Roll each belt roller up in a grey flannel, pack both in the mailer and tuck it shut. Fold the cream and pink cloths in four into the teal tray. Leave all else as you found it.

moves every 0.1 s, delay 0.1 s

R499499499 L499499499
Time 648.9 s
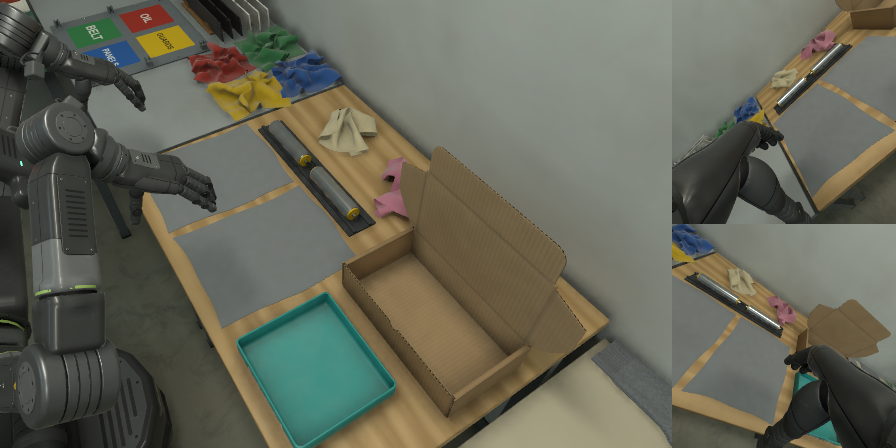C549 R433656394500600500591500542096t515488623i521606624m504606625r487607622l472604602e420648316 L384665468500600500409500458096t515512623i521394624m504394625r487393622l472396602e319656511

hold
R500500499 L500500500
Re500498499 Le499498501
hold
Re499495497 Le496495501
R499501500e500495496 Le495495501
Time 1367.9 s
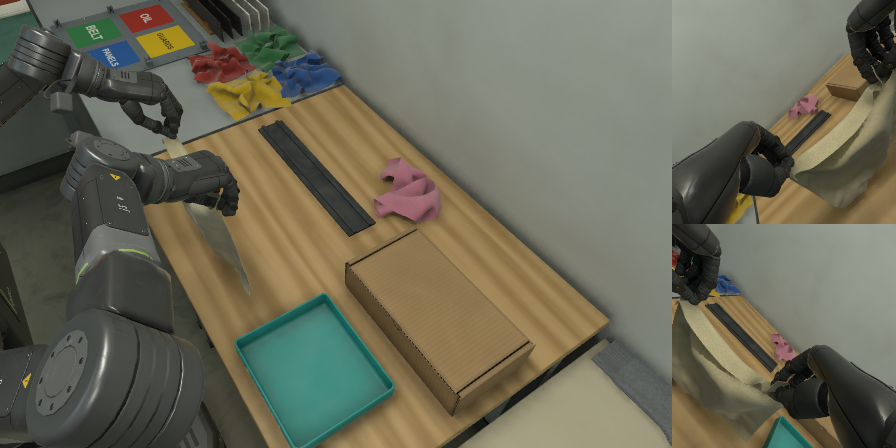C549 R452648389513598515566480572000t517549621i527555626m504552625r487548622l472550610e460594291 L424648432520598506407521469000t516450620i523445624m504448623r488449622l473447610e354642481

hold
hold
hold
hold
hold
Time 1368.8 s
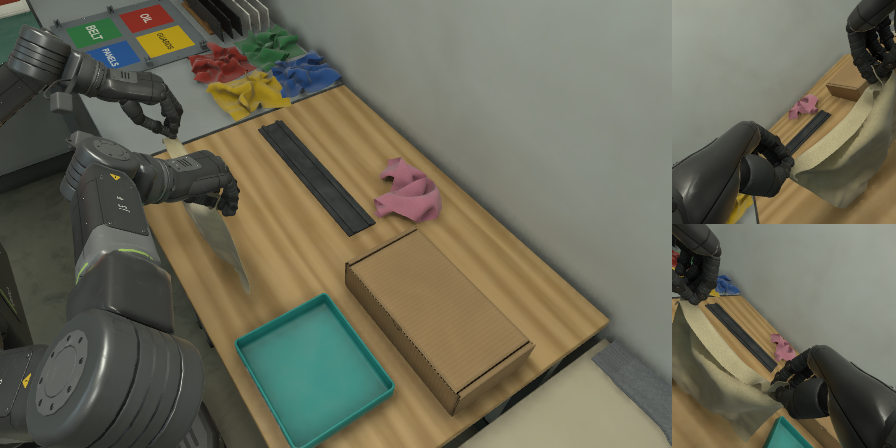C549 R452648389513598515566480572000t517549621i527555626m504552625r487548622l472550610e460594291 L424648432520598506407521469000t516450620i523445624m504448623r488449622l473447610e354642481

hold
hold
hold
hold
hold
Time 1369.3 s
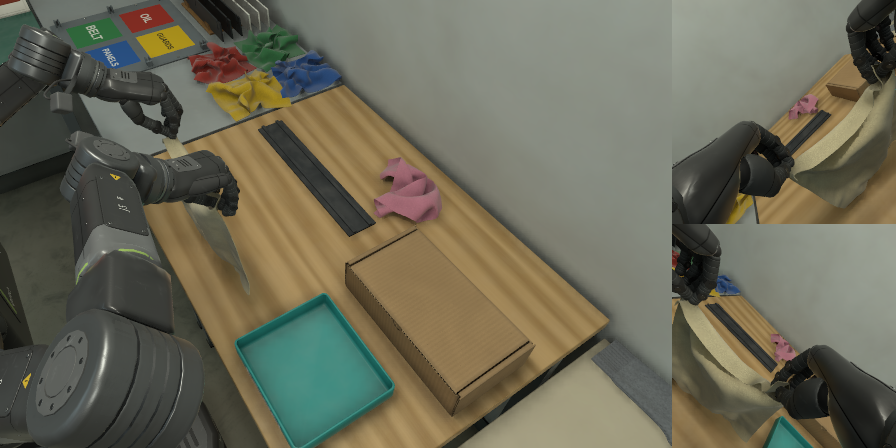C549 R452648389513598515566480572000t517549621i527555626m504552625r487548622l472550610e460594291 L424648432520598506407521469000t516450620i523445624m504448623r488449622l473447610e354642481

hold
hold
hold
hold
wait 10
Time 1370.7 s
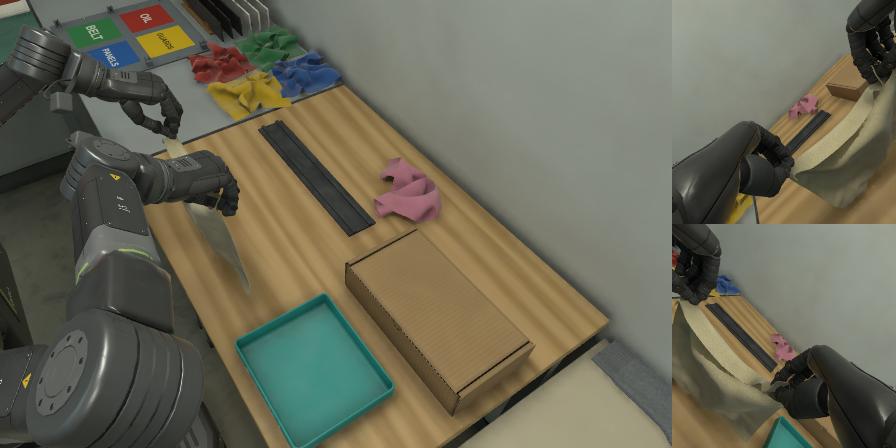C549 R452648389513598515566480572000t517549621i527555626m504552625r487548622l472550610e460594291 L424648432520598506407521469000t516450620i523445624m504448623r488449622l473447610e354642481

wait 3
R500504500500500499500 L500503500
R500509500501499499500 L500508500501500499500
R501514500501499499500 L500514501
R502516500501500498500 L501515502501500498500
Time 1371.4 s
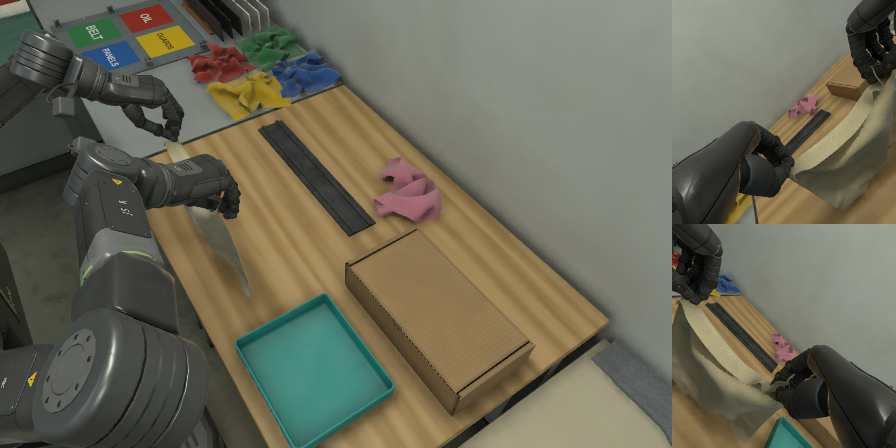C549 R453652389514598516565478573000t517549621i527555626m504552625r487548622l472550610e461595291 L425652432521598507407522469000t516450620i523445624m504448623r488449622l473447610e353644481

R502515501502500498500 L502515502
R502513502 L502513502500501498500
R504510503501500499500 L503510502
R506508504501500499500 L505507504501500499500
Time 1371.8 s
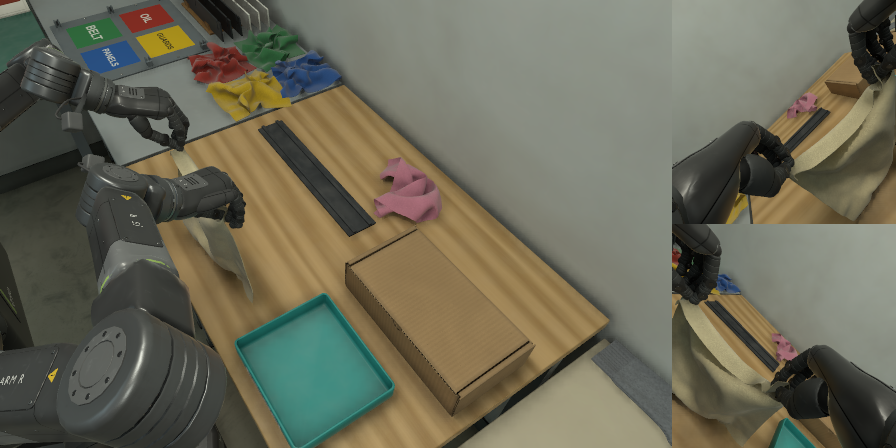C549 R454657390516597518565476572000t517549621i527555626m504552625r487548622l472550610e464598293 L426657433523597507408524470000t516450620i523445624m504448623r488449622l473447610e350649481

R508505505501500499500 L508505506501499499500
R511504506501500499500 L511505507500499498500
R512504507501500499500e503503504 L513505507500500498500
R514504508501500499500e503504504 L513504508
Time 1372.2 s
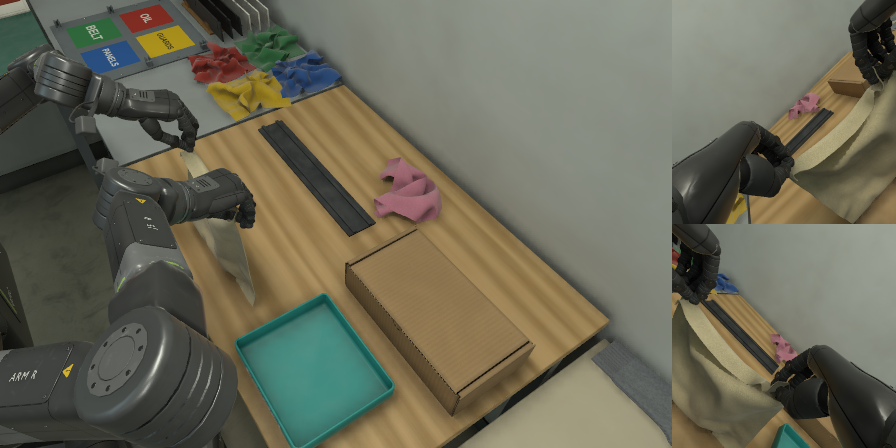C549 R459660393518597519564474572000t517549621i527555626m504552625r487548622l472550610e465600295 L431660436525597508408526470000t516450620i523445624m504448623r488449622l473447610e349651481

R514504508501500499500e503504504 L513503509501500499500
R513504508501500499500 L513504509501500499500
R513504508502500499500 L514503508501500498500
R513504509 L513504508
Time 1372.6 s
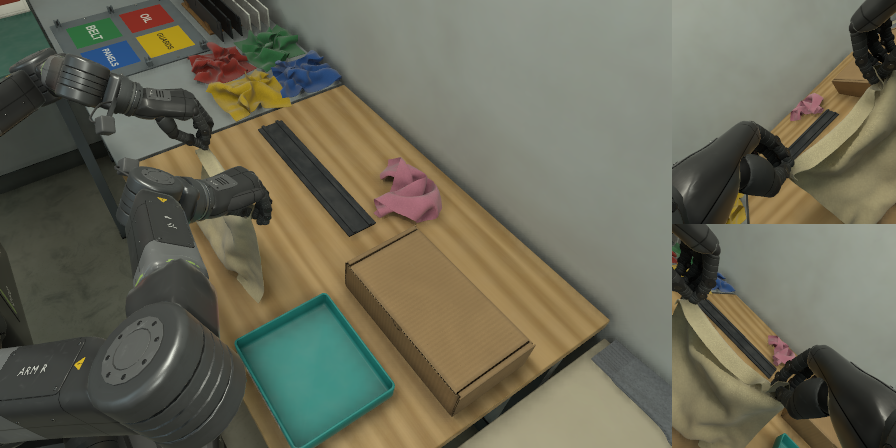C549 R465662397519596521564472572000t517549621i527555626m504552625r487548622l472550610e467603297 L437662440526596509409528470000t516450620i523445624m504448623r488449622l473447610e350653481

R513504508501500499500 L513504508500500498500
R513503508501500498500 L513504508
R514503509 L514504509501500498500
R514504509501500499500 L514503509
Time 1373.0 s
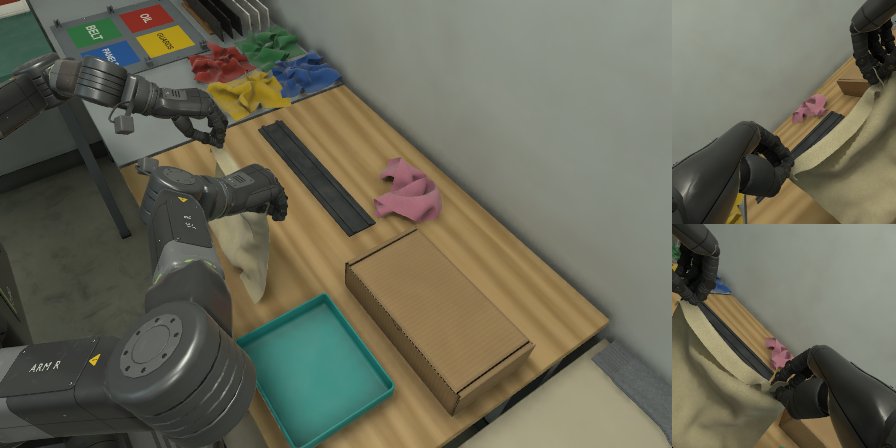C549 R471664401520596522563470572000t517549621i527555626m504552625r487548622l472550610e469605299 L443664444528596509409529470000t516450620i523445624m504448623r488449622l473447610e351655480

R515505509e502503506 L514504509
R515506509502500499500 L515505509500500499500
R516506509 L515507510
R516507510 L516508510501500498500
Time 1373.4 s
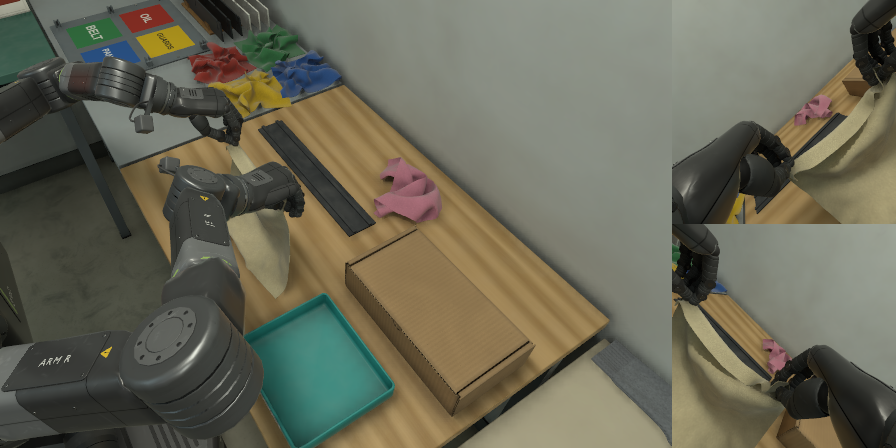C549 R478667405521595523563469571000t517549621i527555626m504552625r487548622l472550610e470608302 L449667449529595509409530471000t516450620i523445624m504448623r488449622l473447610e352657479

R517509511 L517510510
R517511511501500499500 L517511511e504503498
R517512511 L517511512
R517512510 L517511511500500499500
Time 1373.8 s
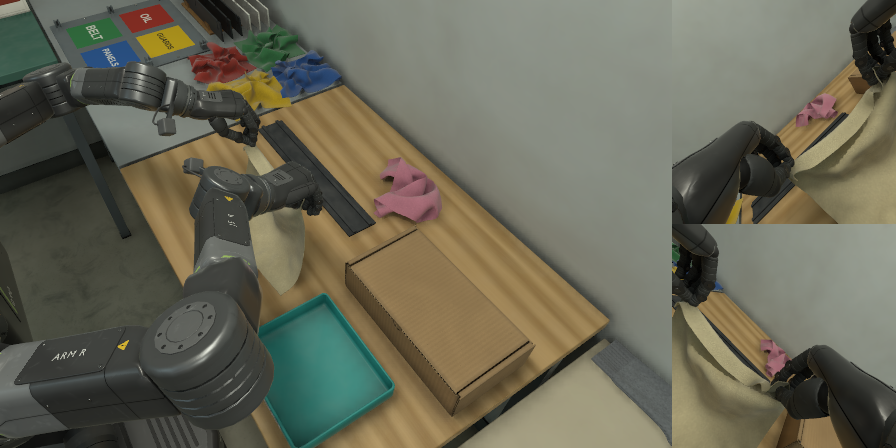C549 R485672410522595524563468571000t517549621i527555626m504552625r487548622l472550610e472612306 L457671454530595510410532471000t516450620i523445624m504448623r488449622l473447610e354659478

R516512510e503508511 L516512510
R516511509e502506511 L515511510
R515510509e502507511 L514511509
R514511509e503510510 L514511509
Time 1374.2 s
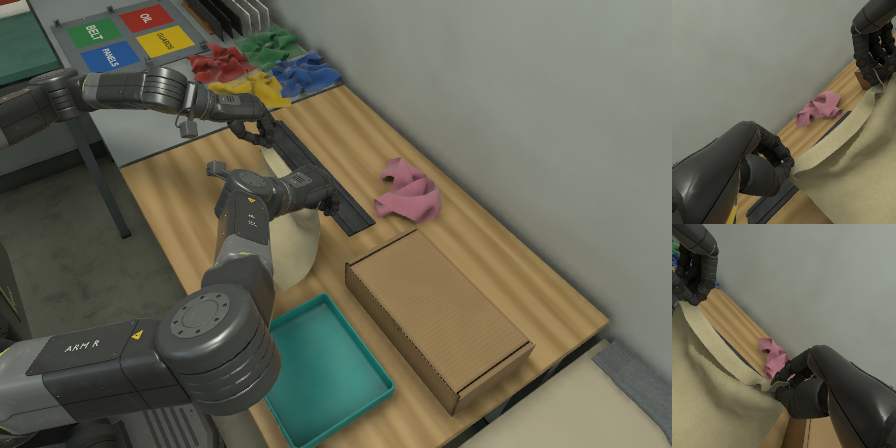C549 R492677415522595524563468571000t517549621i527555626m504552625r487548622l472550610e473615310 L464677458530595510410532471000t516450620i523445624m504448623r488449622l473447610e357661477

R514512509e503511510 L514512509
R514512509e502509511 L515512509
R514513509 L514513508
R513511508500500500500 L513511509500500500500
